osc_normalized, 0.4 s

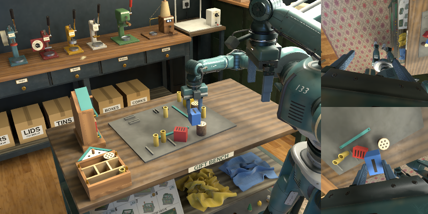R 415 -327 168, 0 -1 -100, -99 -17 0, 42. L 327 228 536, 0 0 -100, 0 -100 0, 110. Base. Camera 618 1037 935, -3 -88 -48, -100 6 -5

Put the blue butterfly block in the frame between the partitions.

[0.443, 0.391, 0.000, 0.012, -0.003, 0.170, 0.42, 0.000, 0.000, 0.000, 0.000, 0.000, 0.000, -1.00, 0.000, 0.000, 0.000]
